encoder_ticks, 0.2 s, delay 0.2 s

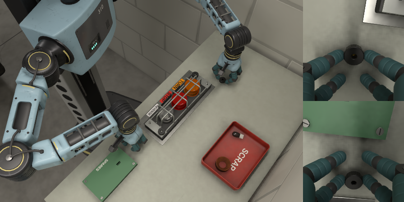R joints 72 76 -84 134 -101 85 69, 346 -255 18, 0 0 -100, -98 19 0, 19, tips 19 -17 131, 19 18 131, -19 20 131, -19 -19 131. L joints 86 26 -95 67 89 -82 31, 573 149 17, 0 0 -100, -98 19 0, 23, tips 19 20 131, 19 -19 132, -19 -18 131, -19 17 131. Torso joints 671. Base. Camera 596 -530 927, -24 44 -87, 91 40 -5
2862,2912,1096,3568,896,3012,2834,19,19,-17,131,19,18,131,-19,20,131,-19,-19,131,3026,2341,969,2815,3063,1109,2399,23,19,20,131,19,-19,132,-19,-18,131,-19,17,131,671,0,0,2048

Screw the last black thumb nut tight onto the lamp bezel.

2880,2917,1113,3578,924,3035,2836,0,19,-8,128,19,4,126,-19,5,126,-19,-5,126,3042,2345,978,2825,3069,1090,2404,5,19,10,128,19,-3,126,-19,-4,126,-19,2,126,671,0,0,2048
